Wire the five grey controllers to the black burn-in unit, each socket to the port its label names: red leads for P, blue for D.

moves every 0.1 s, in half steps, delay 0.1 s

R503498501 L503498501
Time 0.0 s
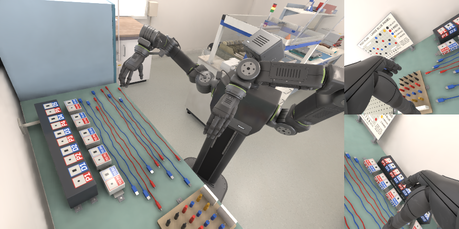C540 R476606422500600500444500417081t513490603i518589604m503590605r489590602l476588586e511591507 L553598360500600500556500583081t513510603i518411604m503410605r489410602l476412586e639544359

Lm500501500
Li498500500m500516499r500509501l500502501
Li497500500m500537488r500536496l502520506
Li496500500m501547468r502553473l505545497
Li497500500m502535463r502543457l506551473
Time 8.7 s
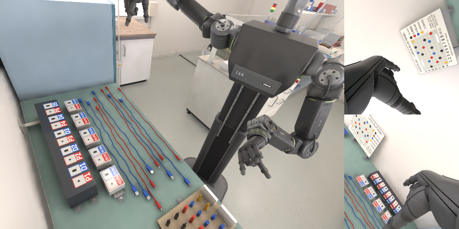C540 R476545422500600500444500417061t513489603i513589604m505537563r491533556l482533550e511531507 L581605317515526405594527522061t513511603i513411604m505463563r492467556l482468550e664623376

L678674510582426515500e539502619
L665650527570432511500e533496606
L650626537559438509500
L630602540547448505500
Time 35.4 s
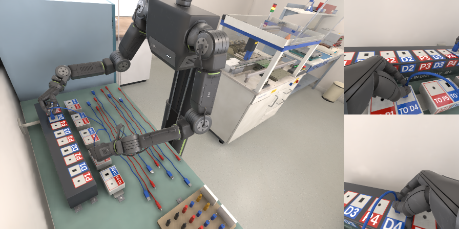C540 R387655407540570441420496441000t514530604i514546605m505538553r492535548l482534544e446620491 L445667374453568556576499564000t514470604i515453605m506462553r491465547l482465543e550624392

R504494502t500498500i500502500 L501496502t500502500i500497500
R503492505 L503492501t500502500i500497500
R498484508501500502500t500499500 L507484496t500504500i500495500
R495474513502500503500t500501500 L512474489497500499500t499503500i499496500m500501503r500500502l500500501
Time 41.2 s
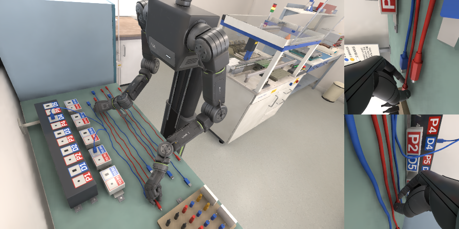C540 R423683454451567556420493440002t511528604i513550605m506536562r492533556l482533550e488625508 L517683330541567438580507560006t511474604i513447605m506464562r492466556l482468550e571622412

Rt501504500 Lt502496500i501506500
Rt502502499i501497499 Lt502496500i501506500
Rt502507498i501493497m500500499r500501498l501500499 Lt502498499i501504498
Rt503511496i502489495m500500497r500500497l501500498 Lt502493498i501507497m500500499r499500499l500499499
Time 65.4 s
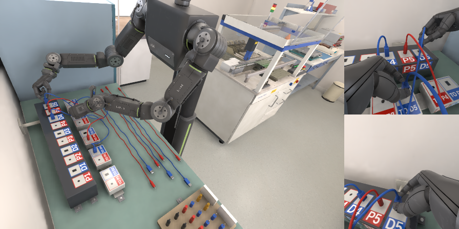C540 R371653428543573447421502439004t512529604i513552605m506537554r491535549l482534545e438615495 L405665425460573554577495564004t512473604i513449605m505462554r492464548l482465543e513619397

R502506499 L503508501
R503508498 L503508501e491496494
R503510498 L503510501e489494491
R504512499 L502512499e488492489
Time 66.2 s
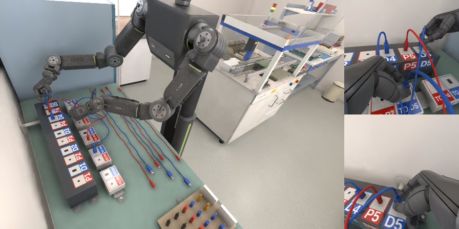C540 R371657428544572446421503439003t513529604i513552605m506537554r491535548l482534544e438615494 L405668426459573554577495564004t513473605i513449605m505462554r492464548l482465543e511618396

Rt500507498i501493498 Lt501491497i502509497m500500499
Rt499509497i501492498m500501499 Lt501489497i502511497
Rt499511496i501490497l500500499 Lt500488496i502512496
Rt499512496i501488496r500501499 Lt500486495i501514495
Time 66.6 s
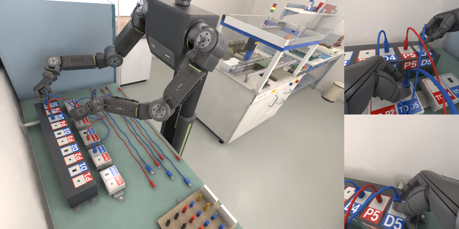C540 R371657428544572446421503439003t513529604i513552605m506538553r491536548l482535544e438615493 L405669426460574554576495564004t514472604i514449605m505462553r492464547l482465543e511618397

Rt500516494i502484494 Lt501482493i503518493
Rt501523490i504477490 L503502498t502475489i505524488
R503504501t502524489i505477489 Li504525488
R503506501i504477489 L503504498
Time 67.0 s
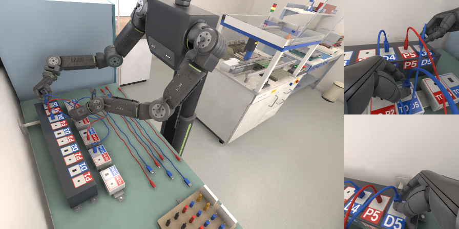C540 R371657428544572446421503439003t513529604i514551605m506538553r492536547l481535543e438615493 L405669425460574554576495564003t514471604i515450605m505462553r492464547l482465543e511618396

R503508501 L504508499t502475489
R503510501 L504512499
R502512499 L503514501e494498499
R503512498 Le493498497
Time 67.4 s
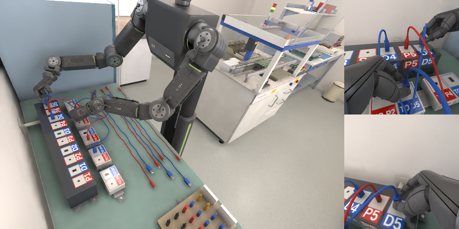C540 R371658428544572446421503439002t514530604i515551605m506538553r492536547l481535543e437615493 L405670425459574554577495564002t514471604i513450605m505462553r492464547l482465543e511618397

R503512498
hold
hold
hold
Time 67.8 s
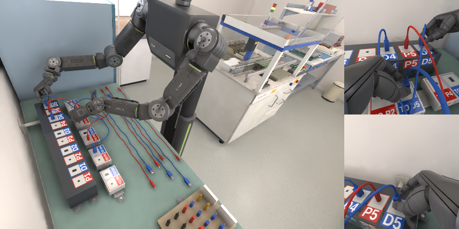C540 R371659428544572446421503439002t515530604i515551605m506538553r492536547l481535543e437615493 L405670425459574554577495564002t514471604i513450605m505462553r492464547l482465543e510618396

R503502498t499518493i501482493 L503502501i505525488
R505496497t499506498i500494498 L504496499t501482493i504518492m500500502r500501501l500500501
R505496497t500499500i501500500 L504494499t499496498i501505498m500500504r500502503l500501502
R503494498i502501500 L503492501t498505500i497495500m500500507r500502507l501502506
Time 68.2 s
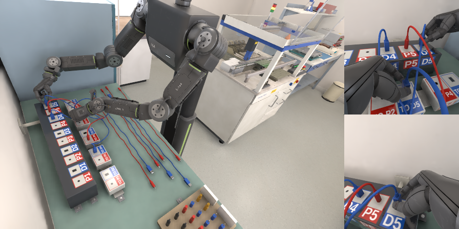C540 R371658428544572446421503439003t514529604i513551605m506538553r492536547l481535543e437615493 L405670425460574554576495564003t514471604i517450605m505462553r492464548l482465543e511618396

R503488498t500499500i501502500 L501484502t498506500i492492500m500500505l500501504
R504478499t500499500i500502500 L504480499t499506500i496493500m500500505
R504472499t500498500i500502500 L504474499t500503500i498496500m500501503r500500502l500500501
R504470499i501501500 L504472499i499499500m500500502l501501502
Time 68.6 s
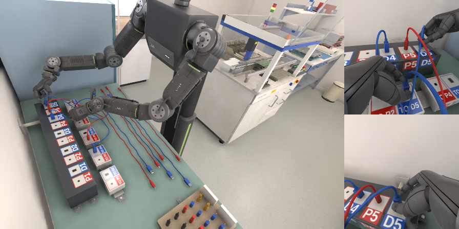C540 R371657428544572446421503439007t514527604i515554605m506538553r492536547l481535543e438615494 L405668425460574554576495564013t512478604i513443605m505463561r492466554l481466548e511618395

R504476499t500497500i500499500m500499502r500500501l500500501 L503478501m500500501
R503482501i499501500m500499505r500498503l500499503 L503484501i500501500
Rt499497500i498501500r500498506l501497503
Ri498502500m500500505r500499503l500499503
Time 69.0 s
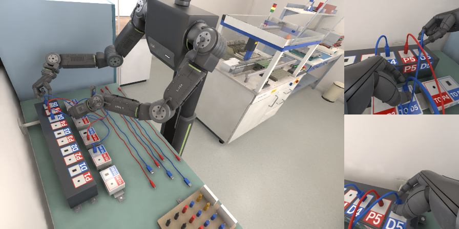C540 R371653428544572447421503439010t514524604i514555605m506537556r492535549l481534545e438615494 L405665425460574554576495564013t512479604i513443605m505463562r492466555l482467550e512618394

Rt499499500m500500505r500500502l500500503
Rt499503500i499499500r500499504l501500504 Lt500498500i500502500
Rt499505500i500497500r500499504 Lt500496500i500504500
Li500504500
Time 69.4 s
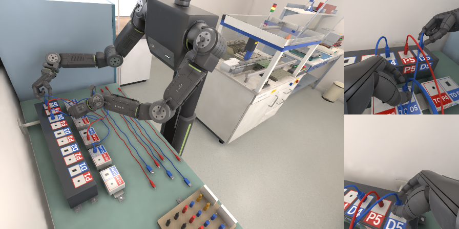C540 R371653428544572446421503439011t513523604i513556605m506537561r492534553l482533548e438615494 L405665425460574554576495564012t512478604i513444605m505463562r492466555l482467550e512618394

Rt500504500i500496500 Lt500496500i500505500
Rt500503500 Lt500497500i500505500
Rt500503500i500496500 Lt500497500i500505500
Rt500503500i501496500 Lt500497500i501505500
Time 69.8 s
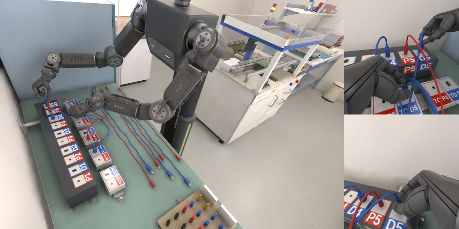C540 R371653428544572446421503439003t513529604i513552605m506537562r492534555l482533550e438615494 L405665425460574554576495564004t513473604i513450605m505463562r492466555l482467550e512618394

Rt500504500i501496500 Lt500497500i501505500
Ri501496500 Lt500497501i501505500
Rt500501499i500498499 Lt500498500i500504499
Rt501506498i501494498m500500499r500500498l500500499 Lt500492498i501509497m500500498r500500499l500500499
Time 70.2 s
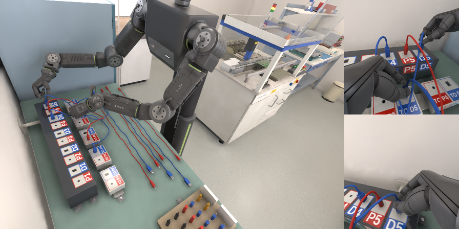C540 R371653428544572446421503439000t513531605i514549606m506537562r492534555l482533550e438615494 L405665425460574554576495564001t513472605i514453606m505463562r492466555l482467550e512618394

Rt501508497i501492497m500500497l500500498 Lt501488496i502512495m500500497r500500497l500500498
Rr500500497 Li502512496
R503502498t501508497m500500497l501500498 L503504501i502511496m500500497l501500498
R504506499m500500497r500500498l501500498 L503508501r500500498l501499498
R504510499r500500498 L503512501m500500497r500500498
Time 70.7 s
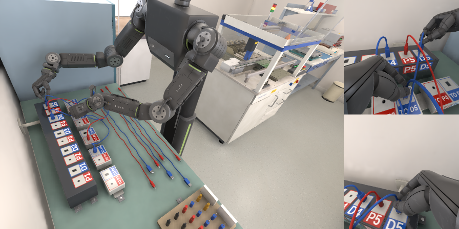C540 R371653428544572446421503439000t513531604i514548605m506537558r492533552l483533548e438615494 L405665425460574554576495564000t513471605i514455606m505463559r492466552l483467547e512618394

R503514501m500500497r500500498l500500498 L503514501
R502516499 L503516501m500500497r500500498l500500498
R502518499m500500498r500500498l500500498 L502518499
R504522499m500500498r500500498 L502522499
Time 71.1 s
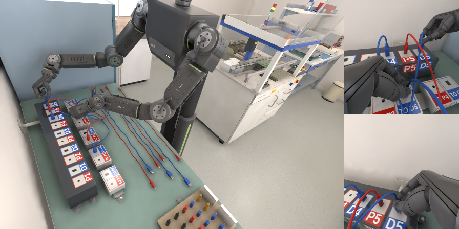C540 R371654428544572446421503439000t514531604i514547605m506537555r492533550l482533546e437615494 L405666425459573554577495564000t513471605i514456605m505463555r492466550l483466545e511618395

R504524499 L502524499m500500498r499499498l500499499
R504528499 L501526502
R504530499t499508498m500501499r500501499l500501499 L501530502
Lm500499499r500499499l500499499
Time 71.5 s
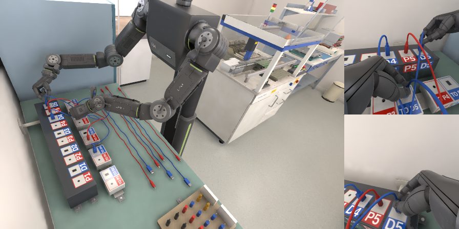C540 R371655428543572446421502439000t514531604i514547604m506537554r492533549l482533544e437614493 L405666425459573554577496564000t513471605i515457605m505463553r492466548l482466544e511618395

hold
hold
Rr499501499l500501499
hold
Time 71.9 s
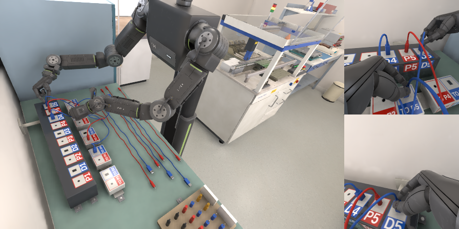C540 R371656428543572445421502439000t514530604i514546604m506538553r492534548l482534544e437614493 L405667425458573554577496564000t513471605i515456605m505462553r492465547l482465543e511618395

hold
R504510499t500504499i500497499 L501510502t500491497i500508497m500501501r500499500
R503500501t500499500i500499500r501500501l500499501 L503498501t500498499i499499499m500501504r500500501l500500502
R503498501i500501500 L502496499t500505500i499490500m500501507r500501505l501503504
R503496501t500498500i500502500 Lt501507500i499487500m500501505l501503505
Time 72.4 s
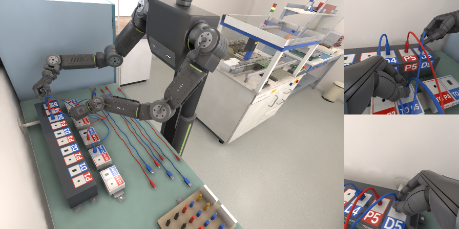C540 R370656428544572446421503439001t514529604i515546604m506538553r492535548l482534543e437615494 L405667425459574554577495564000t512471604i514455605m505463555r492465548l482465544e511618395

Rt500498500i500503500 L503494501t500508500i498486500m500500502l500501505
R504492502t500498500i500504500 L504490499i499493500m500500502r500500502l500500503
R502484506501500502500t499494500i499507501m500499503r499500502l500500501 L509482496t500502500i500498500r500500502e503494483
R497476509502500503500i499506501m500500505l501499503 L515472490499500503500
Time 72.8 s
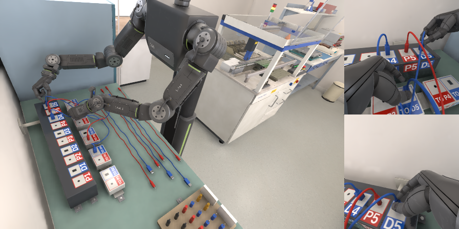C540 R370655428544572446421503439005t515526605i515550604m506538553r492535548l482534544e437615494 L405666425460574554576495564014t513479604i513442605m505463560r492466553l482467549e512618394

R492464517506500506500t499496500i499505501m500500505r500499505 L525456483499500506500t500499500i500501500m500500502r500500502
R489456527508502509500t499499500i499503500m499500505r500500503l501498503 L537444475496500512500
R487448535514502514500m499499504r500500503l500500503 L554434469494502523500
R489450544519504518500t499500500m500500502r500500502 L569432463489502534500
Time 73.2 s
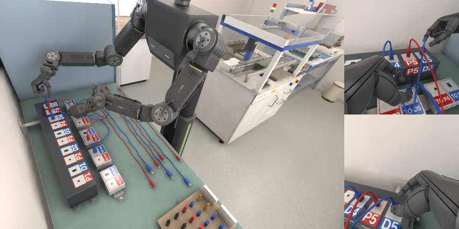C540 R369651430542574448421503439012t514522605i513556605m506537559r492534552l482532547e437615496 L408661423458573553576497564013t513479604i513442605m506464562r492466555l482467550e515618390

R493456551524504522500m500500502l500501502 L586434459485502542500
R498464554527504525500r500500502 L596440457481500544500
R504474560532504529500 L609450454476498540500
R512484564536504531500r500500501 L619460451470494534500e646508510
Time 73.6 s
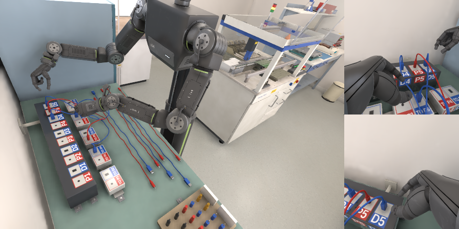C540 R367644439531585458419501442013t513522605i513557605m505537562r492534555l482533550e438615505 L421649416443567548575519563013t513478604i513443605m506463562r492466555l482467550e538623386

R520496566540502531500 L625472450465490523500
R527506566543500531500 L627484449462486516500
R536518565543500531500 L627496449460480508500
R542526566543500531500 L627506449458476502500
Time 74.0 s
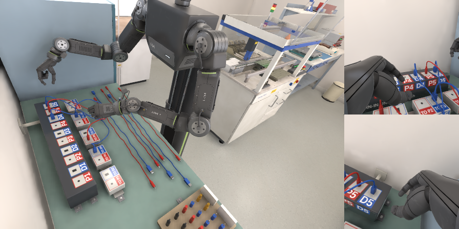C540 R369644450515596477418499443013t513522605i513557605m505537562r492534555l482533550e443615515 L439645407433567532568539562013t513478604i513443605m506463562r492466555l482467550e560622390

R548534564542500530500 L624516448459474496500e620478564
R551536562542498530500 L621524450457472490500e606472564
R555540560541498528500 L614530450459470486500e592470561
R555542557539498526500 L607534452459468482500e576470560
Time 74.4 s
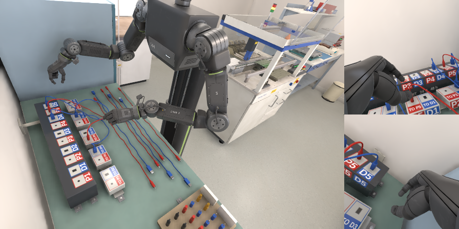C540 R375649461498600499418498442013t513522605i513557605m505537562r492534555l482533550e452616523 L458647399432573508561551561013t513478604i513443605m506463562r492466555l482467550e578618399

R557544553537498526500 L600538455461468478500e560472554
R556544551534498523500 L594540456462468475500e548476547
R555542550533498521500 L586540456465468473500
R555542545532498522500 L582542457467468469500
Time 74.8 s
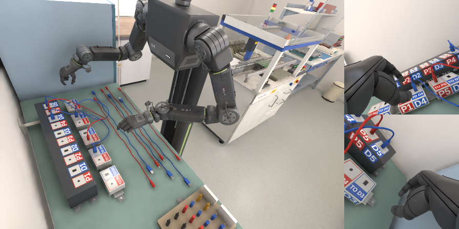C540 R383656470484597519419499441013t513522605i513557605m505537562r492534555l482533550e463617529 L473653391441579482557557559013t513478604i513443605m506463562r492466555l482467550e586614407

R553540544531498520500 L576542459469468468500
R552540542528498520500 L571542459469470465500
R550538541527498518500 L567540460472472461500
R547536538526498517500 L561538462475474459500
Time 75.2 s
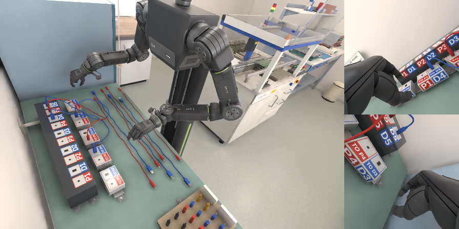C540 R390661477475591532420499440013t513522605i513557605m505537562r492534555l482533550e471617531 L484659385457582463557557559013t513478604i513443605m506463562r492466555l482467550e588613411

R543532536523498516500 L555536463478476457500
R541530533523498516500 L546534464482480455500
R536526529520500515500 L539530469485484452500
R531524525518500512500 L532526472490488449500
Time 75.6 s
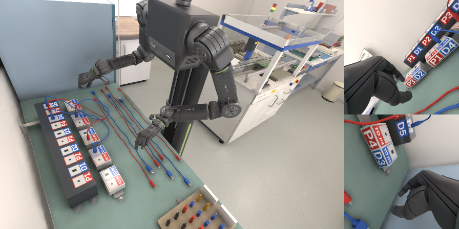C540 R396666483466584543421499439013t513522605i513557605m505537562r492534555l482533550e480617532 L494665378481583448561551560013t513478604i513443605m506463562r492466555l482467550e587613415

R526520521517500510500 L527522475493490447500
R522518519514500510500 L523520477496492447500
R521518517514500510500 L520520479498494446500e471518500
R518516517514500510500 L518520481499496448500
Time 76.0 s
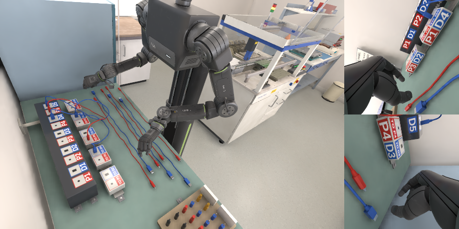C540 R401670487461577550421500439013t513522605i513557605m505537562r492534555l482533550e486617532 L499669374508582443570536562013t513478604i513443605m506463562r492466555l482467550e584616418

R517516515513498508500 L517520482499498448500
R516516513511498509500 L517520482500498450500e464518507
R516516513510500508500 L515518483499500455500e466516511
R513516513509500506500 L512518485500500461500
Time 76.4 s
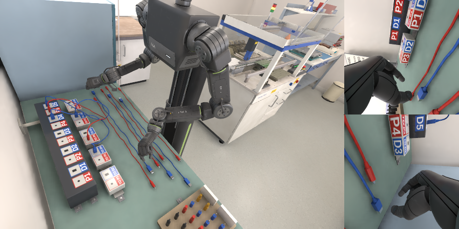C540 R403672490457571556421500438013t513522605i513557605m505537562r492534555l482533550e491617531 L503672370534575443576514563013t513478604i513443605m506463562r492466555l482467550e577619418

R511518509508500504500 L511520488499500469500
R508520509 L509522489497500478500
R506516506504500502500 L507518493498500487500
hold
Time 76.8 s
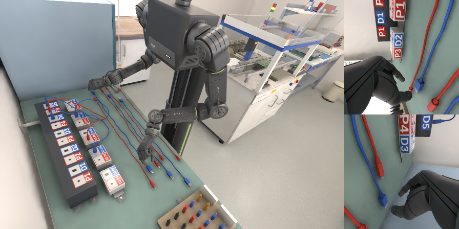C540 R405675492455568558421500439013t513522605i513557605m505537562r492534555l482533550e492617530 L505674369545569443578502563013t513478604i513443605m506463562r492466555l482467550e575620418

L502504499
hold
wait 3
R497500499 L499502498
hold
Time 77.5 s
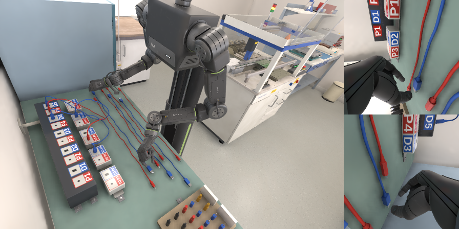C540 R405676492455567559421500439013t513522605i513557605m505537562r492534555l482533550e493617530 L505676368547567442578500563013t513478604i513443605m506463562r492466555l482467550e574621418

hold
hold
hold
R502510499500498500500 L499510498
R502522499 L499522498
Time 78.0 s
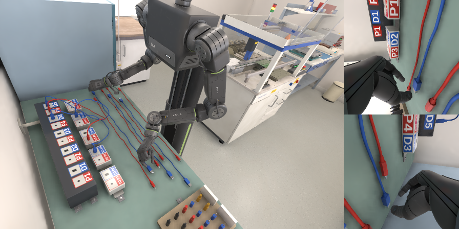C540 R405676492455567559421500439013t513522605i513557605m505537562r492534555l482533550e492617529 L505676368547567442578500563013t513478604i513443605m506463562r492466555l482467550e573621418

R502530499500496500500 L499530498
R500532500 L500530500
R500528500 L502528499
R500522500 L502522499
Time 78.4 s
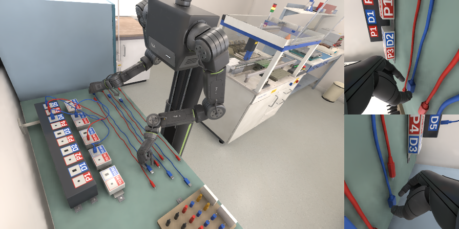C540 R405680492454567558422500437013t513522605i513557605m505537562r492534555l482533550e492618528 L505680368547567442578500563013t513478604i513443605m506463562r492466555l482467550e572621418

R502514499 L502516499
R502510499 L500510500
hold
hold
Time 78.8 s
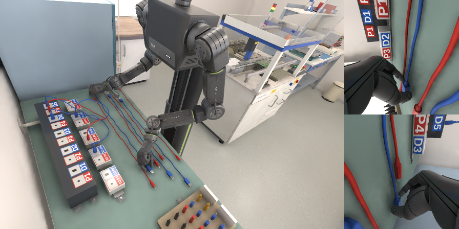C540 R405683492454567558422500437013t513522605i513557605m505537562r492534555l482533550e492619527 L505683368547567442578500563013t513478604i513443605m506463562r492466555l482467550e571622417

hold
Rt501503500i500499500 Lt500498500i500502500
Rt501505500i500496500 Lt500496500i500504500
Rt500505500 Lt500496500
Rt500505500i500496500 Lt500496500i500504500
Rt500505500i500496500 Lt500496500i500504500
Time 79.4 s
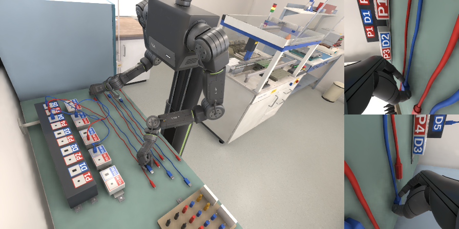C540 R405683492454567558422500437008t512525605i513555605m505537562r492534555l482533550e492619527 L505683368547567442578500563008t512475604i513445605m506463562r492466555l482467550e571622417

Rt501505500i501495500 Lt500496500i500505500
Rt501502500i501497500 Lt501496500i501505500
Rt501506498i501494498 Lt501496499i501504499
Rt501512495i502488495m500500497r500500497l500500498 Lt501490496i502510496m500500498r500500498l500500499
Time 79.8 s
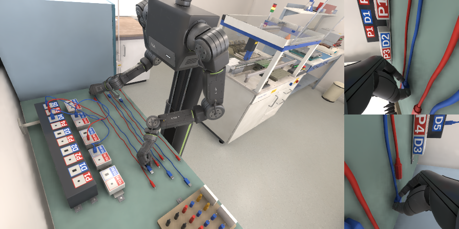C540 R405683492453567558422500437005t512528605i513553606m505537562r492534555l482533550e492619527 L505683368546567442578500563004t512473605i513448606m506463562r492466555l482467550e571622417

Rt502517493i503483493 Lt502485494i503516493m500500497l500500498
Rt501514495i502487495l501500498 Lt501490496i502511496r500500497l501500498
Rt501511496i502489496m500500497r500500498l501501498 Lt501495498i501506498m500500497l501500498
Rt501513496i502487496r500500498 Lt501493498i501508498r500500498l501500498
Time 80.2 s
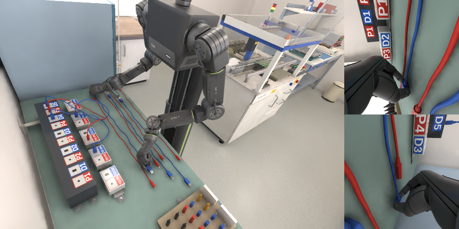C540 R405683492453567558422500437002t512530604i513552605m505537559r492534553l482533548e492619527 L505683368547567442578500563003t513471604i513449605m506463559r492466553l482467548e571622417

Rt501508498i501492498m500500497r500500498l500500498 Lt501491497i501509497m500500497r500500498l500500498
Rt501507498r500500498l500500498 Lt500494498i500506498r500500498l500500498
Rt501507498i501493498m500500498r500500498 Li501506498m500500497r500500498
Rm500500498r500501498l500500498 Ll500499499
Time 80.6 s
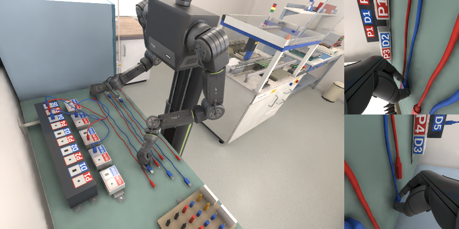C540 R405683492453567558422500437003t512529604i513552605m505537556r492534550l482534545e492619527 L505683368546567442578500563003t513472604i513449605m506463556r492466551l482467546e571622418

R500498500m500500498l500501499 Lm500499498r499499499l500499499
R504488502496500498500 L499488498501500502500
R508478502492500496500 L493478497505500504500
R517468500487500487500 L486468493510500508500
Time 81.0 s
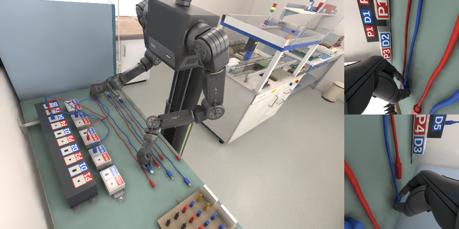C540 R405683492454567558422500437003t512529604i513552605m505537554r492535549l482535544e492619527 L505683368546567442578500563004t512472604i513449605m506462554r491466549l482466544e571622417

R529462497482500481500 L476464490518500512500r500499499l500499499
R540458492476500475500 L467462486526500517500
R550454485473500470500 L457462483532500522500
R556450477468500466500r499501499 L449462479534498525500
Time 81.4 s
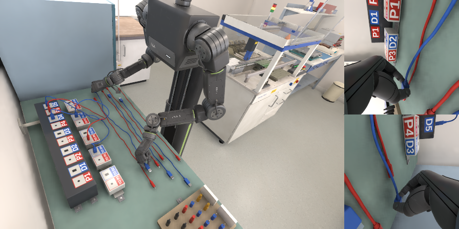C540 R409678492460576552422501437003t512529604i513552605m505537554r492535549l482535544e493615533 L502678367543574448578499563004t512472604i513449605m506462554r491465548l482465544e572622417

R558448468464500464500t501509497i501491497l500500499 L444462477536498529500
R558446457463500462500t502511496i502489496m500500499 L441462477536500529500
R555444449461500464500t502513496i502488496e481472539 L440462475536500529500
R552442438461500464500t501514495i502486495 L438462476537500530500
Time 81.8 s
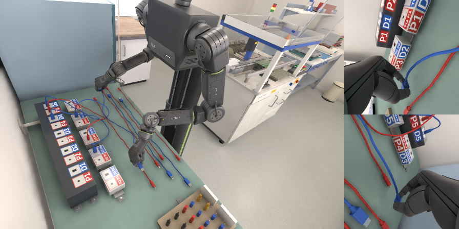C540 R418670487475590537423504437003t512529604i513552605m505537554r491536548l482535543e493610541 L493673364532588464577498563004t512472604i513449605m506462554r491465548l482465543e569623413

R548440432461502464500t502516494i503485495 L438462476537500530500
R544440422461502464500r500501499 L437460475537500530500
R539442414461502464500m500501500 L437460475539500529500
R532442404461502464500 L436460473540500531500
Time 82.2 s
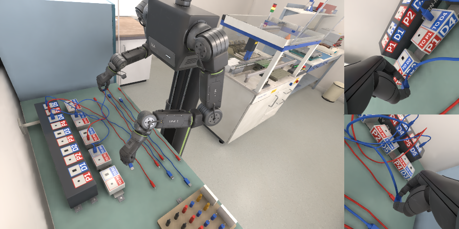C540 R426662477494598517423506436002t512530604i514552605m505537553r491536547l482535543e490607545 L483667361517597482578498563004t512472604i513449605m506462554r491465548l482465543e565624407

R527444393460502462500 L434458474538500532500
R520448383458502463500 L433458473540500534500
R512452374459502465500 L432456474540500534500t502494499
R505460367460504466500 L431456472540500534500t502493499i501507498
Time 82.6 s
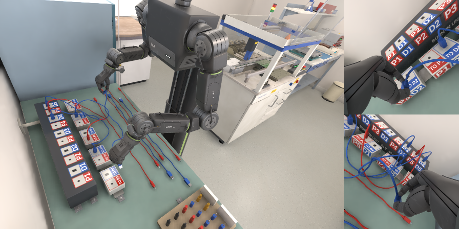C540 R432652458516599494424508435003t512530604i515552605m505538553r491537547l482535543e483614537 L471660357498600506578498563004t512472604i513449605m506462554r491465548l482465543e557625398

R497466360459504467500 L432458471540500534500i501506499
R489478355460504469500 L432460471538500532500i501506498
R482490355461504471500 L435462471538500532500t501492497i501508497
R473506356462506475500 L437468475538500532500t500494498i500507498r500499499
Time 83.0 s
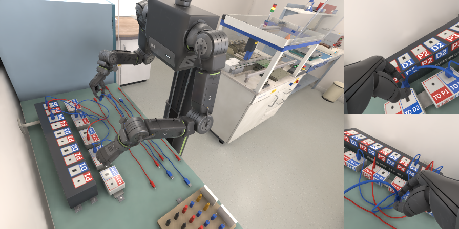C540 R432647436532591474424508435003t512530604i515552605m505538553r491537547l482535543e476622521 L459654353482595527578498562004t513472604i513448605m506462554r491465548l482465543e549624391

R468520360462508480500e460524401 L440472475538500532500
R465540369466508485500t504515495i501484494e459516417 L444480477536500531500i501506498
R467556383469510490500e451506434 L452488479533500531500
R469568407474508493500e450502451 L460500484527500525500r500500501
